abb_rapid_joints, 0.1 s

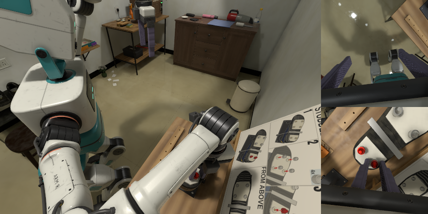R joints 138 69 -124 92 -74 101 123, 426 -442 169, 0 0 -100, 98 -22 0, 28. L joints 154 4 -134 58 -22 105 -143, 433 81 387, 0 0 -100, 0 -100 0, 128. Torso joints 205. Base. Camera 251 -575 660, 25 67 -70, 93 -36 0
T_ROB_R: MoveAbsJ [137.6,69.0,-123.7,92.2,-73.7,100.8,122.6], vmax, fine, tool0;
T_ROB_R: g_MoveTo 28.1;
T_ROB_L: MoveAbsJ [153.8,3.6,-133.5,57.8,-21.7,104.6,-143.1], vmax, fine, tool0;
T_ROB_L: g_MoveTo 128.0;
Set_torso [204.9];
Set_base [0.0,0.0,0.0];

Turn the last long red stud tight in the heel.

T_ROB_R: MoveAbsJ [137.5,68.9,-123.7,92.1,-73.7,100.9,95.6], vmax, fine, tool0;
